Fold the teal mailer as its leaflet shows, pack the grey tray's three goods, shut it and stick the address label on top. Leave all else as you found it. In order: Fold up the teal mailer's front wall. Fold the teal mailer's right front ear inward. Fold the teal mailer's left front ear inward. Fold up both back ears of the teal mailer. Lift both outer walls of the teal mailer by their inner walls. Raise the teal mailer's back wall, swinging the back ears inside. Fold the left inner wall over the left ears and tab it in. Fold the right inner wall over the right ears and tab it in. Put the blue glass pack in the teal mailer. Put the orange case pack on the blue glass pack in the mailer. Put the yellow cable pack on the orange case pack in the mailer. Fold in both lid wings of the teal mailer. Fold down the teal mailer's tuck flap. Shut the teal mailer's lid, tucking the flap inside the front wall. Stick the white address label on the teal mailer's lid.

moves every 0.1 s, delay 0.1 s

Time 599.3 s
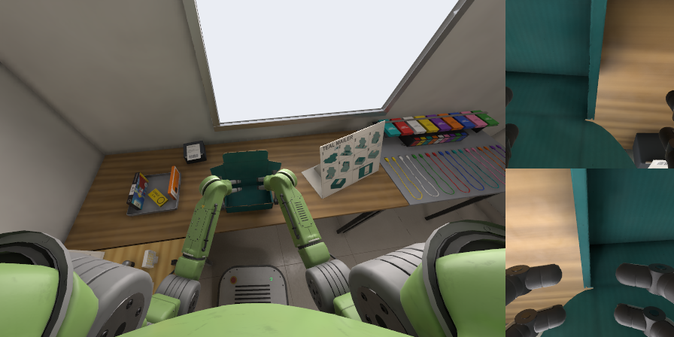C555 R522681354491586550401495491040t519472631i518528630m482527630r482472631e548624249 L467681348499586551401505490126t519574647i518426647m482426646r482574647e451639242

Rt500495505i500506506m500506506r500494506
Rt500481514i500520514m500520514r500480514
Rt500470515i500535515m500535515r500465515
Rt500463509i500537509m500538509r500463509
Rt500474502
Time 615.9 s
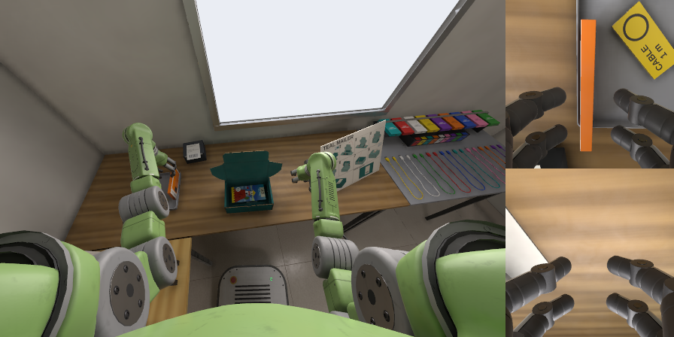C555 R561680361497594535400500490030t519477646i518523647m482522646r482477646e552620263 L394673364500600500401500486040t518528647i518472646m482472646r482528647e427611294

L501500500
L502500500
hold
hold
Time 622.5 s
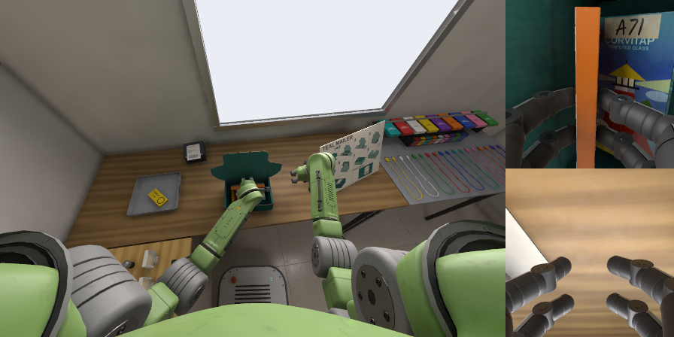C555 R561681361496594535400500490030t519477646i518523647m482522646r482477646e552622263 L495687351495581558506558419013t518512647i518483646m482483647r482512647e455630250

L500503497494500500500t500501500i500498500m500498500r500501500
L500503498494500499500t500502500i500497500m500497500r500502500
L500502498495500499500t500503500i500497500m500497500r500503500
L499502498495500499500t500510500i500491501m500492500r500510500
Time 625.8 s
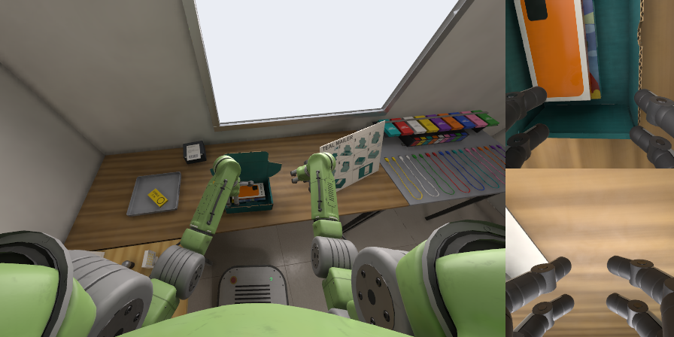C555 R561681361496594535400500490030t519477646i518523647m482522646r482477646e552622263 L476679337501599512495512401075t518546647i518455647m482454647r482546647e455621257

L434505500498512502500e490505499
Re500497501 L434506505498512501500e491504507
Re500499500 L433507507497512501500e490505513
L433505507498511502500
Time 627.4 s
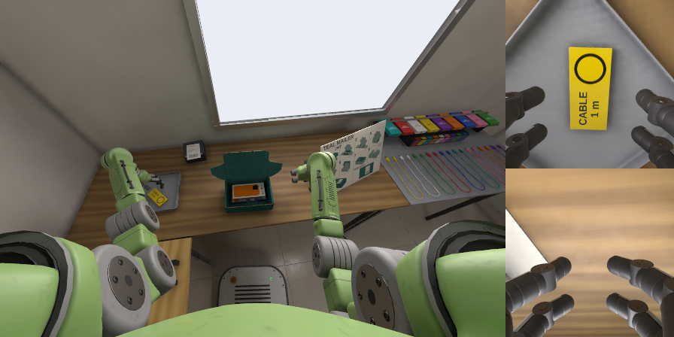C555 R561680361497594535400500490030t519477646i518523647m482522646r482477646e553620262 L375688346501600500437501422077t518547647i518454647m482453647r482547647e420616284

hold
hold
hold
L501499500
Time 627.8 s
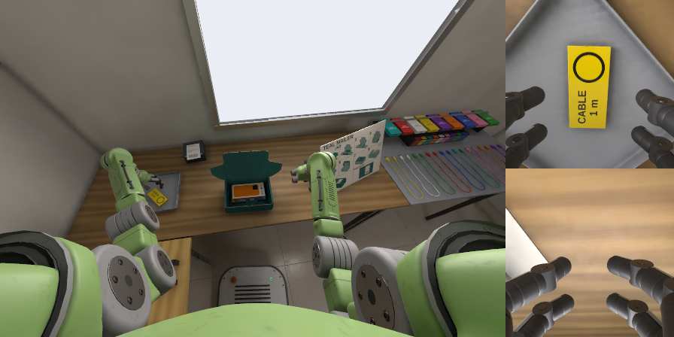C555 R561680361497594535400500490030t519477646i518523647m482522646r482477646e552620263 L374687346500600500438500422077t518547647i518454647m482453647r482547647e419616284

L502499500
hold
hold
hold
L501515499t500495500i500504500m500504500r500495500
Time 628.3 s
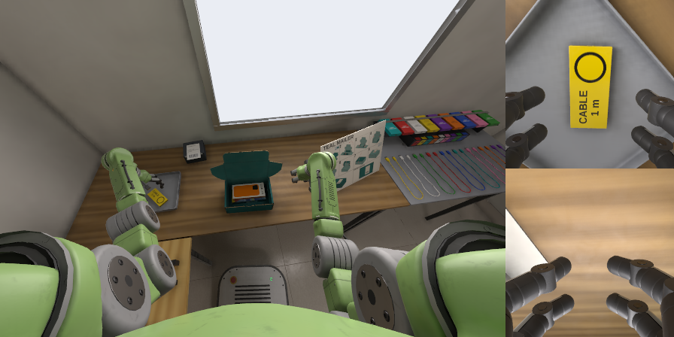C555 R561680361497594535400500490030t519477646i518523647m482522646r482477646e552620263 L375687346500600500438500422077t518547647i518454647m482453647r482547647e420616284

L501531499
L501538498i500504500m500504500
L501533499t500496500i500504500m500504500r500495500
L501520499t500496500i500505500m500505500r500495500
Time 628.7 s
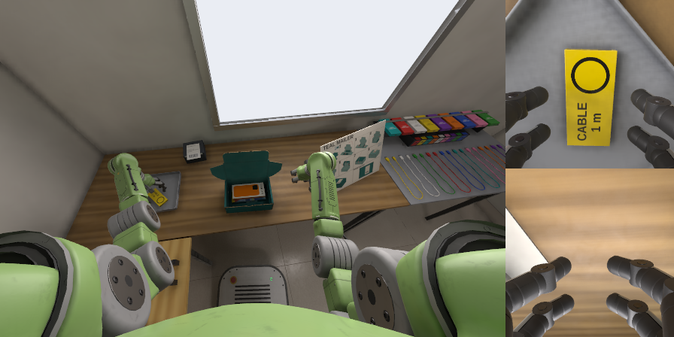C555 R561680361497594535400500490030t519477646i518523647m482522646r482477646e552620263 L375698346500600500438500422069t518542647i518457647m482457647r482543647e419618285

L501506499t500495500i500505500m500505500r500495500
Lt500495500i500505500m500505500r500495500
Lt500495500i500505500m500505500r500495500
Lt500495500i500505500m500505500r500495500
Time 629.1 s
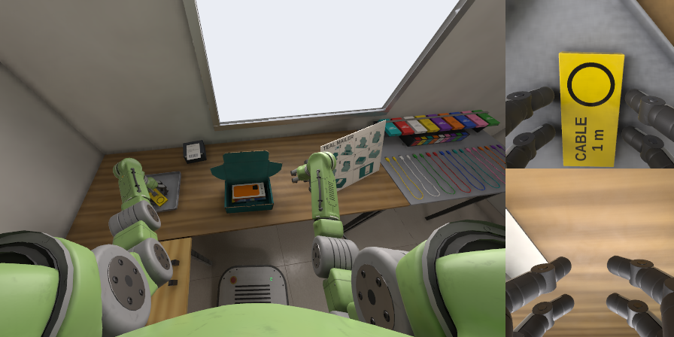C555 R561680361497594535400500490030t519477646i518523647m482522646r482477646e552620263 L375703346500600500438500422058t518536647i518462647m482462647r482537647e419619286

Lt500495500i500506500m500505500r500495500
Lt500494500i500506500m500505500r500495500
Lt500494500i500506500m500506500r500495500
Lt500500499i500501500m500501500r500494500
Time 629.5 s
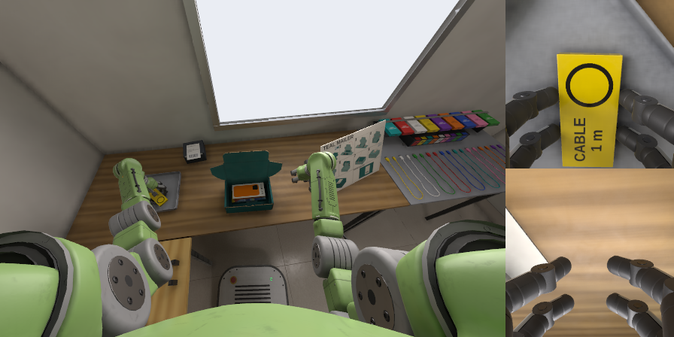C555 R561680361497594535400500490030t519477646i518523647m482522646r482477646e552620263 L375703346500600500438500422049t518531647i518467647m482467647r482532647e419619286

L501500499t500496499i500506499m500506499r500495499
Lt500494498i500509498m500508498r500493498
hold
L501496499i500508498
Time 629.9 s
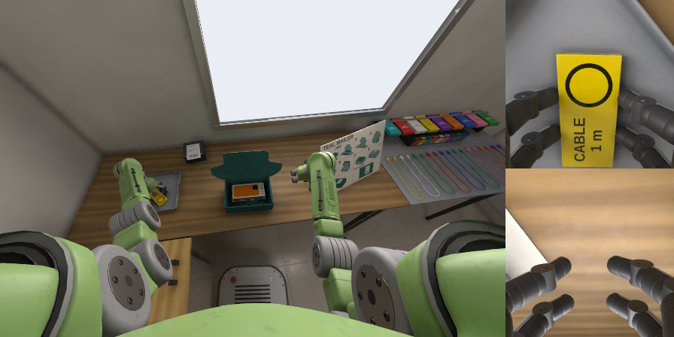C555 R561680361497594535400500490030t519477646i518523647m482522646r482477646e552620263 L375703346500600500438500422046t518529647i518468647m482468647r482530647e419619286

L502478499
L507459499500498500500
L526458497500492500500
L548470494500486500500
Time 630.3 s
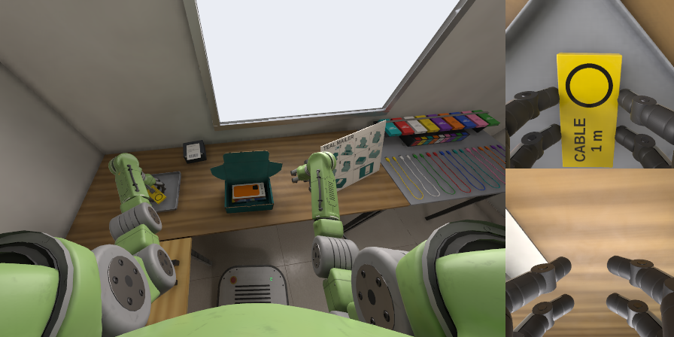C555 R561680361497594535400500490030t519477646i518523647m482522646r482477646e553620262 L377693346500600500439500420046t518530646i518468647m482468647r482530647e421619284

L563482493500482500500e535508478
L568487494500480500500e535509478
Re500502502 L569490494500479499500
L569491493500479499500
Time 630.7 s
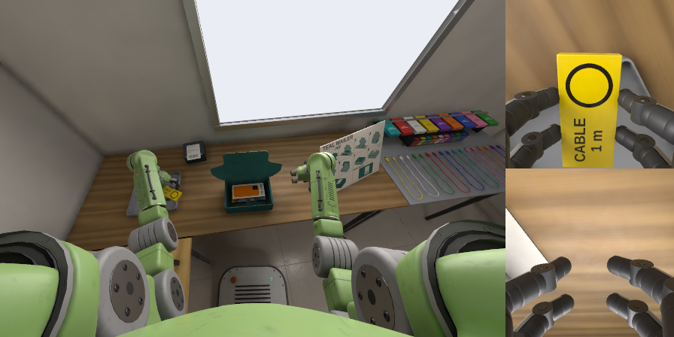C555 R561681361497594535400500490030t519477646i518523647m482522646r482477646e552620263 L398687344499600501458500409046t518530646i518468647m482468647r482530647e434622275

L568491493500479499500
L569491493500479499500
L569491494500480498500
L569492495500482498500
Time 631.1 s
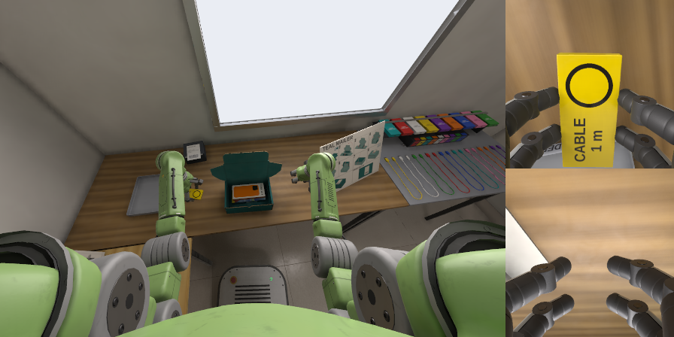C555 R561682361497594535400500490030t519477646i518523647m482522646r482477646e552622263 L429684341499600501490501401046t518530646i518468647m482468647r482530647e445622266

L569494499499486499500
L569496503499491499500
L569498508500495499500
L568500510
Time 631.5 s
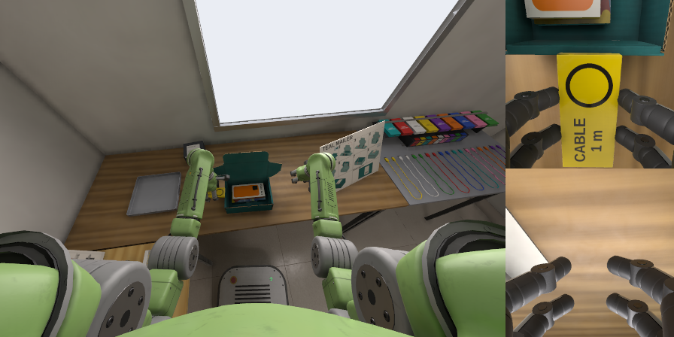C555 R561682361497594535400500490030t519477646i518523647m482522646r482477646e552622263 L457681341499600500507500400046t518530646i518468647m482468647r482530647e451620264

L568501511
L568503510
L561513509
Re500499501 L550524508e520506520
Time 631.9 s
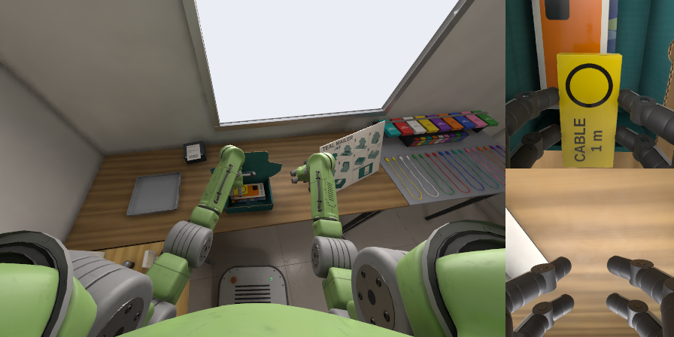C555 R561682361497594535400500490030t519477646i518523647m482522646r482477646e552622263 L484683346499600500508500400046t518530646i518468647m482468647r482530647e459617271

L530529505
L513527502
L502516500
hold
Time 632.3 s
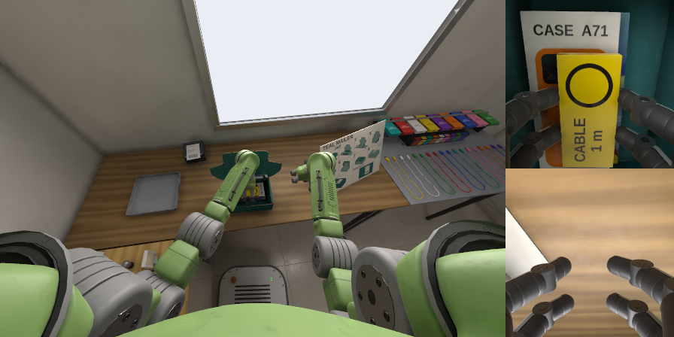C555 R561681361496594535400500490030t519477646i518523647m482522646r482477646e552620262 L495693347499600499508500400046t518530646i518468647m482468647r482530647e465619277

hold
hold
Lt500496499i500505499m500505499r500495499
Lt500499500i500502500m500502500r500498500
Lt500501500i500499500m500499500r500501500
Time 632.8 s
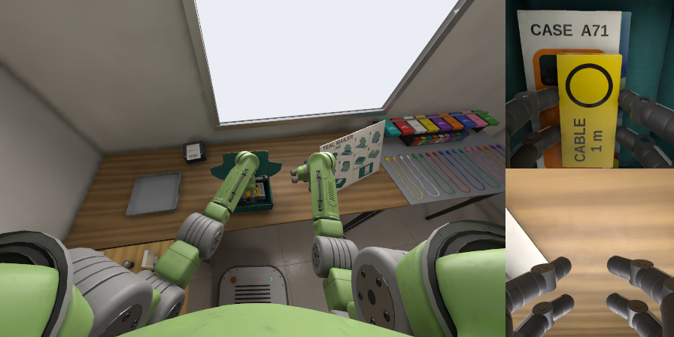C555 R561681361496594535400500490030t519477646i518523647m482522646r482477646e552620263 L495694348500600500508500400046t518530646i518468646m482468647r482530647e465619277

Lt500501500i500499500m500499500r500501500
Lt500502500i500498500m500498500r500502500
Lt500502500i500497500m500497500r500502500
Lt500504500i500495500m500495500r500504500
Li500495500m500495500
Li500495500m500495500
hold
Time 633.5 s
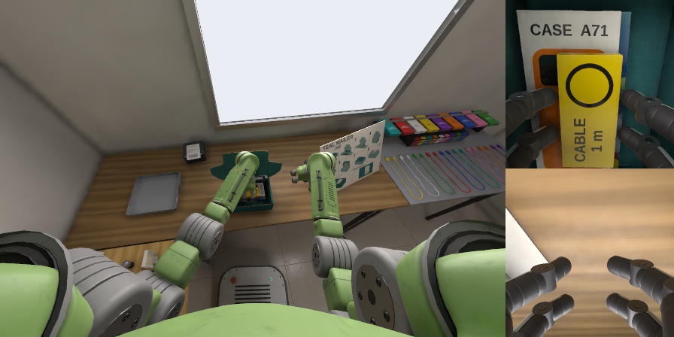C555 R561681361496594535400500490030t519477646i518523647m482522646r482477646e552620263 L495694348500600500508500400056t518535647i518463646m482464647r482535647e465619277

L500499499
L500494499
L500485498501500500500i500501500m500500501
L500468490508500500500t500501500i500503500m500502500r500501500
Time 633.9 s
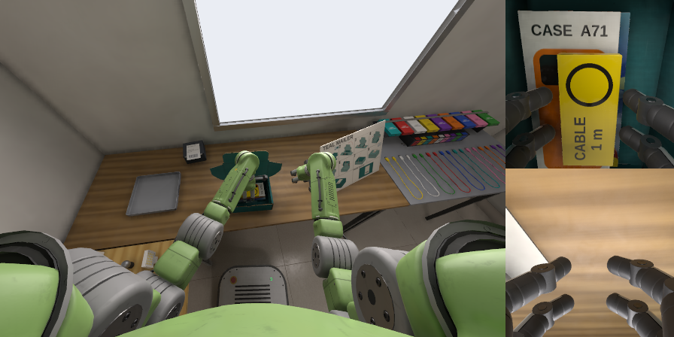C555 R561681361496594535400500490030t519477646i518523647m482522646r482477646e552620263 L495692347500600500508500400059t518535647i518460646m482461647r482536647e465619277

L501456481514500501500m500503500
L501466482511500501500
L500485491
L499498499
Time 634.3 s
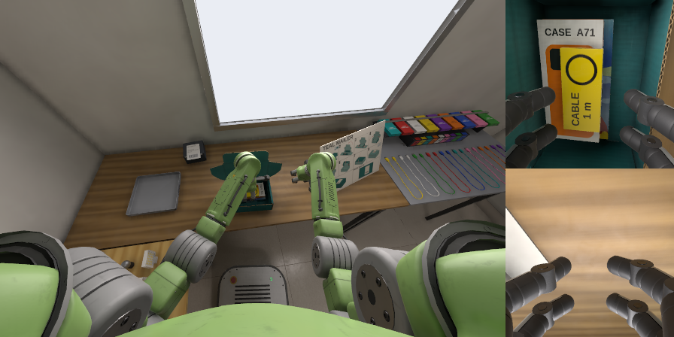C555 R561681361496594535400500490030t519477646i518523647m482522646r482477646e552620263 L495679343499599514508514401057t518536647i518463646m482463647r482536647e462619265

hold
hold
hold
hold
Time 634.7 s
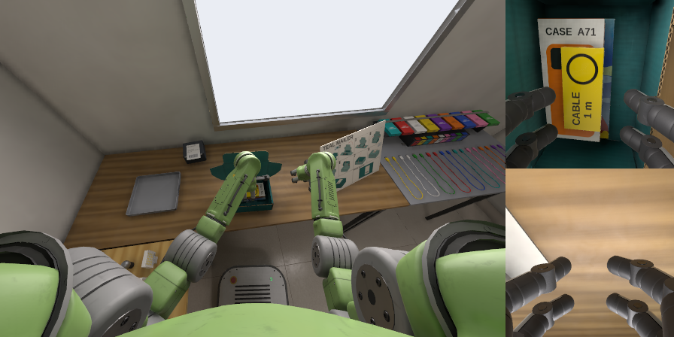C555 R561681361496594534400500490030t519477646i518523647m482522646r482477646e552620263 L495679343499599514508514401057t518536647i518463646m482463647r482536647e462618264

L499499497
hold
hold
hold
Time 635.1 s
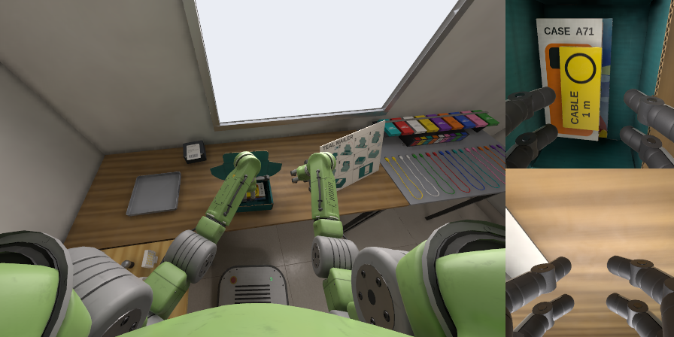C555 R561681361496594535400500490030t519477646i518523647m482522646r482477646e552620263 L495679343499599514508514401057t518536647i518463646m482463647r482536647e462618265

L486494500500514501500t500494500i500505500m500506500r500494500
L473488501500527502500t500489500i500511500m500511500r500489500
L467485501500534502500t500488500i500512500m500512500r500488500
L466486501500535502500t500498499i500503499m500503499r500497499
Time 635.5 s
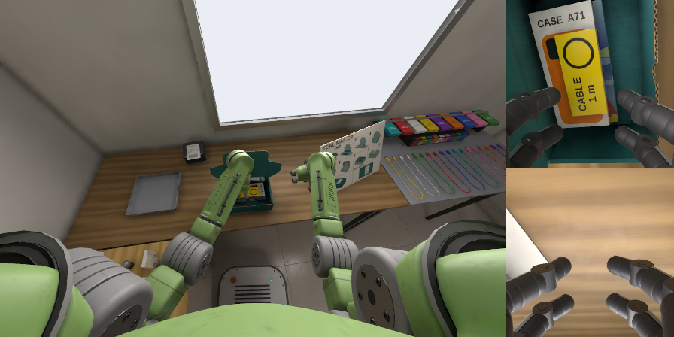C555 R561681361496594535400500490030t519477646i518523647m482522646r482477646e552620263 L488676343500599514484514402043t518528647i518470647m482470647r482529647e459619263

L467486501500535503500t500495499i500507499m500508498r500492498
L467486502500534503500t500498500i500504500m500503500r500497500
L468486502500534503500t500497500i500504500m500504500r500496500
L467486502500535503500t500500501i500500501m500500501r500500501
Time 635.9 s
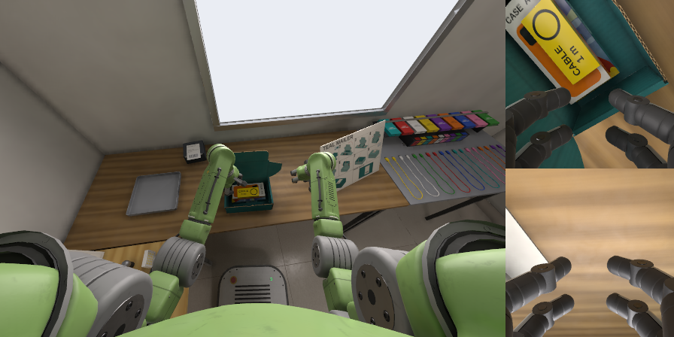C555 R561681361496594535400500490030t519477646i518523647m482522646r482477646e552620263 L475670344504599513439513422031t518523646i518477646m482477646r482523646e456619262

L467485502500535503500t500498500i500502500m500503500r500498500
L467485502499534503500t500500501i500500501m500499500r500501500
L468485501499534503500m500499500r500501500
L468486501500535503500t500501500
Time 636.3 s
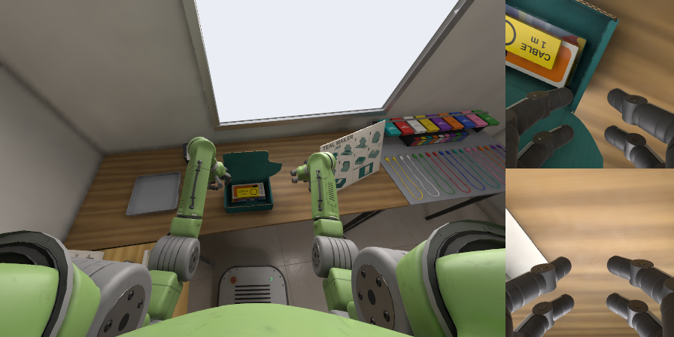C555 R561681361496594535400500490030t519477646i518523647m482522646r482477646e552620263 L463665345506599510412510454029t518522647i518477647m482478646r482522646e452618263

L468486502500535502500
L469487502500532502500
L480490501500520502500
L492496499500508501500
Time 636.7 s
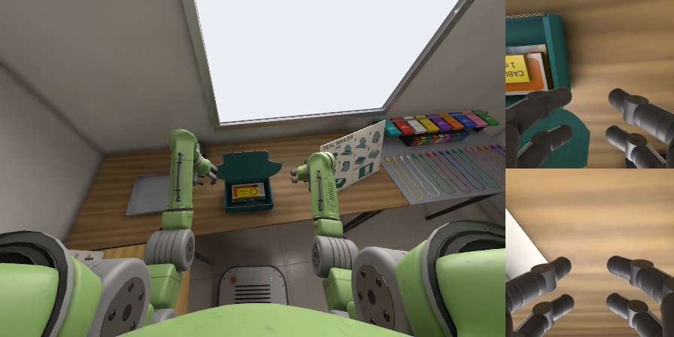C555 R561681361496594535400500490030t519477646i518523647m482522646r482477646e552620263 L450660346508599507400508501031t518523647i518477647m482477646r482523646e449617267

Le500504504
hold
hold
B499500500
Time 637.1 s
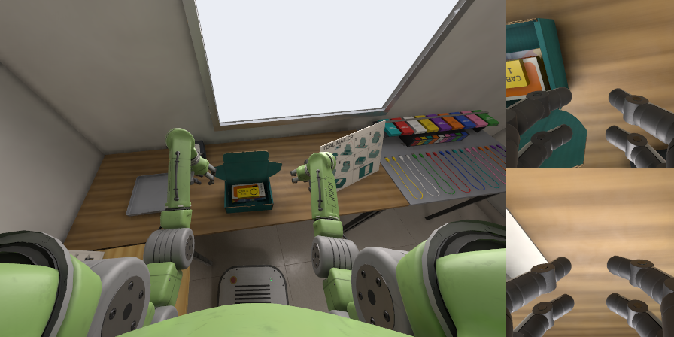C555 R561681361496594535400500490030t519477646i518523647m482522646r482477646e552620263 L448659346507600506401507508031t518523647i518477647m482477646r482523646e449617268

B491496503
B478490508
R501498497500500500500 B463484513
B454481516
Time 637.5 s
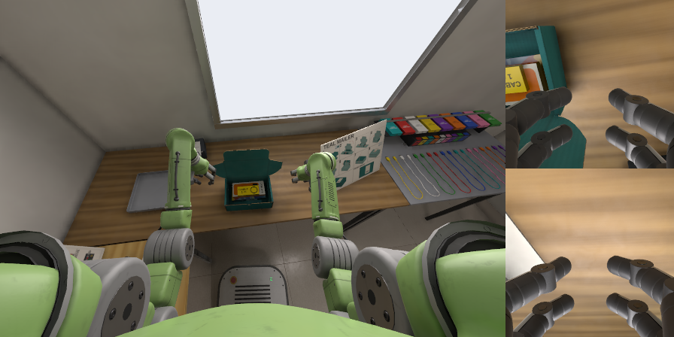C556 R561681359497594534400500490030t519477646i518523647m482522646r482477646e553620261 L449660345508600505401507508031t518523647i518477647m482477646r482523646e450616266

B452480516
B459482514
B473488509
B489495504
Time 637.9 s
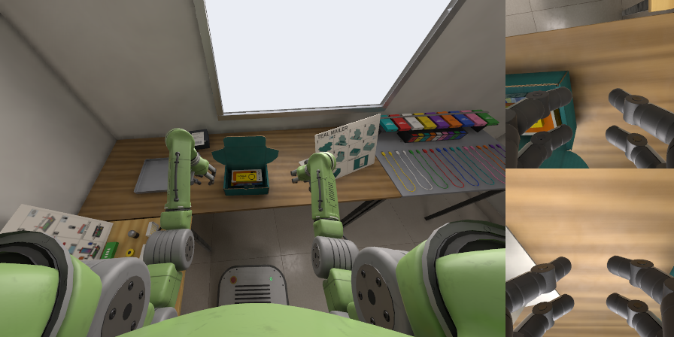C555 R560680363496594535400500490030t519477646i518523647m482522646r482477646e550621268 L448658348507599507401507508031t518523647i518477647m482477646r482523646e447617273

hold
hold
hold
L501497495
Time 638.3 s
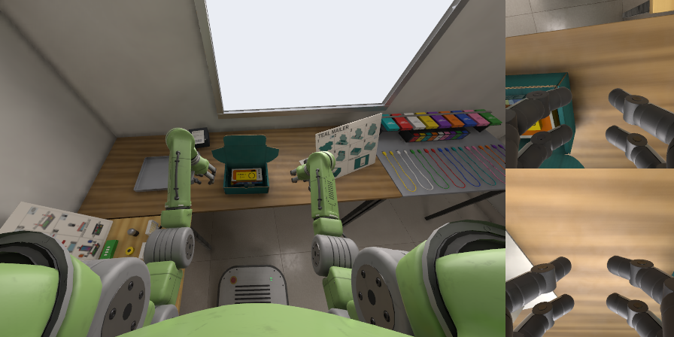C556 R561681361497594534400500490030t519477646i518523647m482522646r482477646e553620261 L448660346507600506401507508031t518523647i518477647m482477646r482523646e449617266

hold
hold
hold
hold
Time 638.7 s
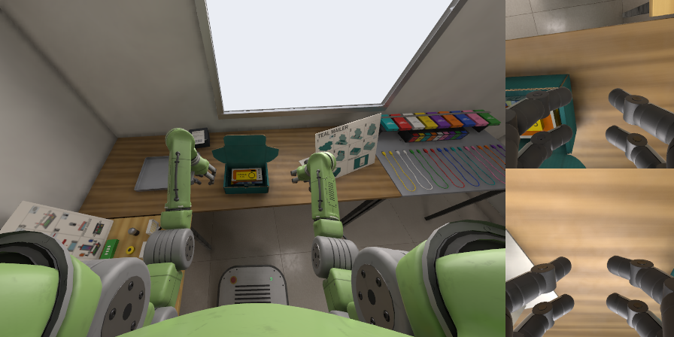C555 R561680362497594535400500490030t519477646i518523647m482522646r482477646e552620264 L448658347507600507401507508031t518523647i518477647m482477646r482523646e448617269

hold
R498499502500498499500 L499500502500502500500
R495492508498486497500 L496499511500514501500
R492485516495474495500 L493499524500526502500
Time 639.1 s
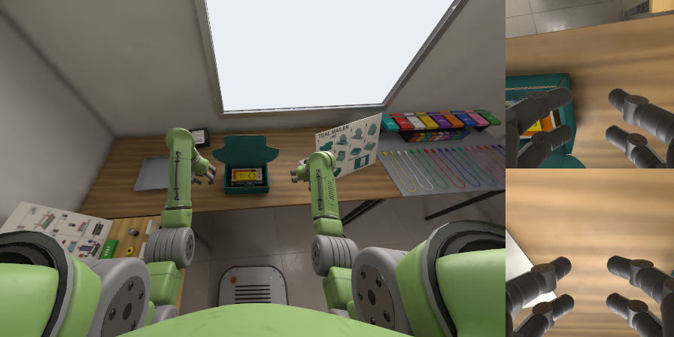C555 R561681362497594534401501488030t519477646i518523647m482522646r482477646e552620263 L448659347507600506401507511031t518523647i518477647m482477646r482523646e449617268

R489481524494467494500 L491499533500533502500
R488482526494465494500 L491501536500535502500
R487482526494465494500 L491501536501535502500
R487482524494465493500 L491500534501535502500
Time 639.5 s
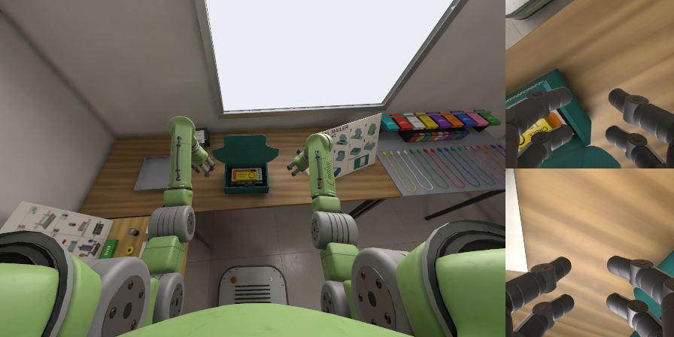C555 R556674371491597523417506444030t519477646i518523647m482523646r482477646e553615278 L445659361507600502416505554031t518523647i518477647m482477646r482523646e447615282

R487481522494466493500 L491498532501534503500
R487481522494466493500 L492498532501535503500
R488481523494466494500 L492499533501535503500
R488481524494465494500 L492500534501535502500
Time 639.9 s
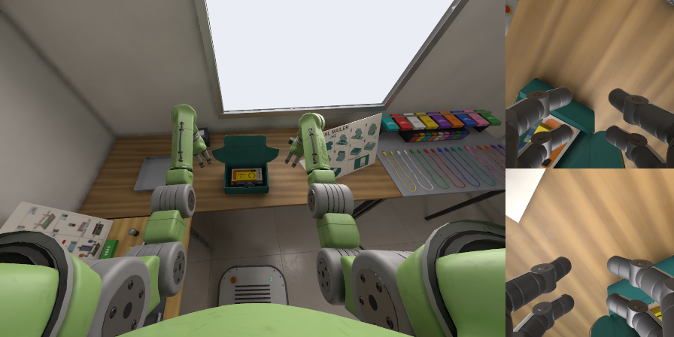C555 R551667381493599510455505411030t519477646i518523647m482523646r482477646e552607295 L441659375504600499452503588031t518523647i518477647m482477646r482523646e446611297

R487481525494465493500 L491500534501535502500
R487482522495468493500 L492500531501532502500
R492487513497480496500e492484524 L494499519501521502500e499485517
R497493503499492499500
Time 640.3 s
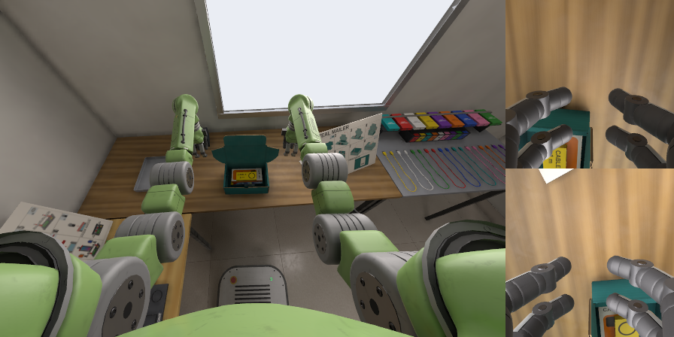C555 R546660390500600499500499400030t519477646i518523647m482523646r482477646e548594311 L438660388501600497496503600031t518523647i518477647m482477646r482523646e444602310

hold
L502497497
L502498498501500500500
hold
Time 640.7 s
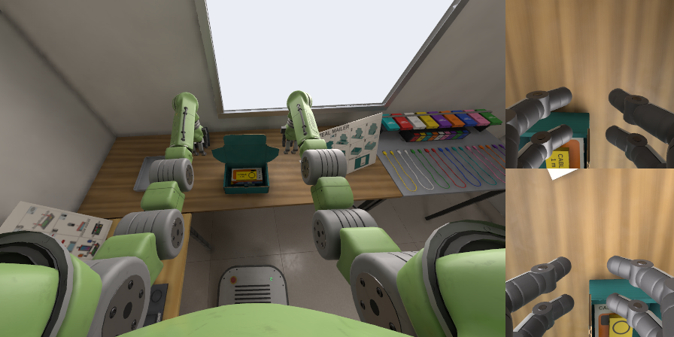C555 R546658390500600499503498400030t519477646i518523647m482523646r482477646e547593314 L438659389500600499499501600031t518523647i518477647m482477646r482523646e444601312

R500500500 L500500499
R494500500t500504500i500495500m500496500r500504500 L506500499t500495500i500506499m500504500r500496500
R483500499 L517500499
R474500497t500504500i500495500m500496500 L527500498499500500500t500495500i500506499m500505500r500496500
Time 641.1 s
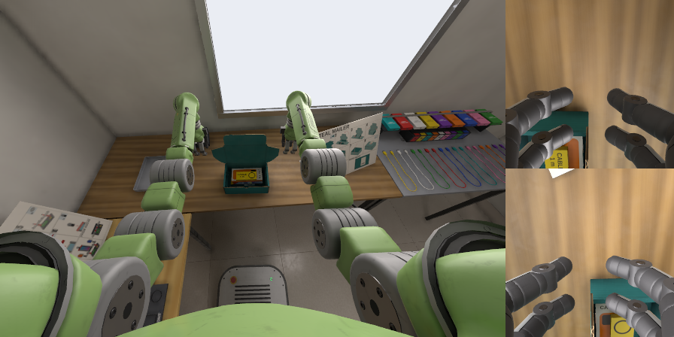C555 R544659391500600498503498400025t519479646i518521647m482521646r482479646e547593313 L439659389500600499499501600025t518520647i518479647m482479646r482521646e445601312

R471500497500500500500t500504500i500495500m500496500r500504500 L530501498t500495500i500505500m500505500r500496500
R472501498499501500500t500504500i500495500m500496500r500504500 L530501498t500495500i500504500m500505500r500496500
R472501498t500504500i500495500m500496500 L529501499t500495500i500504500m500505500r500496500
R478500498t500504500i500495500m500496500r500504500 L523500499499500500500t500495500i500505500m500505500r500496500
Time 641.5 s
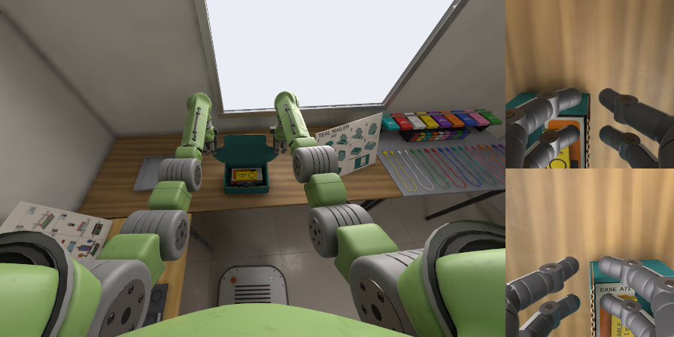C555 R533660391500600497502497400014t519484646i518515647m482516646r482484646e542591315 L451660389500600498499502600013t518514647i518485646m482484646r482516646e450600312

R488499498t500504500i500495500m500496500r500504500 L512499499t500495500m500505500r500496500
Rt500504500i500495500m500496500r500504500 Lt500495500i500505500m500505500r500496500
Rt500504500i500495499m500496500r500504500 Lt500495500i500505500m500505500r500495500
Rt500504500i500494499m500496500r500504500 Lt500495500i500505500m500505500r500495500
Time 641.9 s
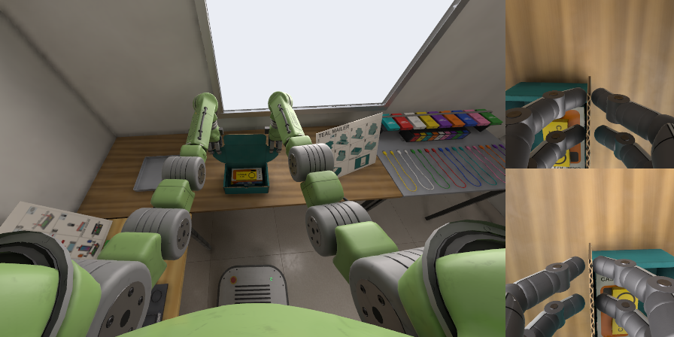C555 R528660391500600497502497400004t519489646i518510647m482512646r482488646e539590315 L456660389500600497499503600002t518508647i518490647m482490647r482512646e453599313

Rt500504500i500499500m500496500r500504500 Lt500500499i500500499m500505500r500495500
R500499496500507500500t500499500m500496500r500504500e500507500 L501499496500493500500t500500499i500500499m500500499r500495500e500497502
R499499491500519499500t500499500m500501500r500504500 L502499491500480500500t500496498i500504498m500503498r500498499e500505494
R498500488500529499500t500501499i500498499m500499499r500502500 L503499488500471501500t500492497i500509497m500508496r500494497e501510493
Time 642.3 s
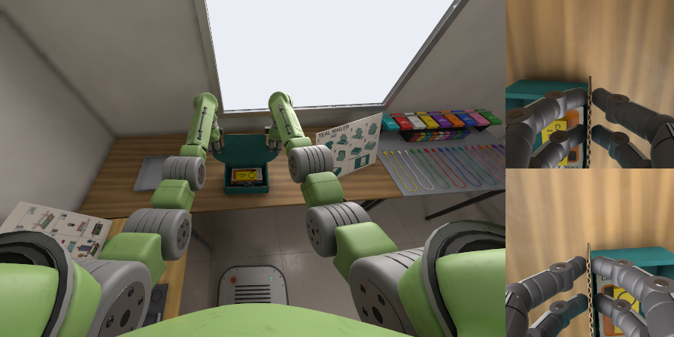C555 R528660390500600497495497400002t519491647i518508647m482509647r482492646e539591315 L456660388500600497493503600002t518508647i518491646m482491647r482508647e453599313

R497499487500533499500t500506498i500494497m500494497r500503498 L504499487500467501500r500495497
R496499487500533499500t500508498i500492497m500491497r500504498e499507494 L505499488500467501500t500493498i500507498m500510496r500496498
R495499488500533499500i500494498r500503498 L506499488500466501500m500509497
R494499489500533500500t500507497 L508499489500466501500
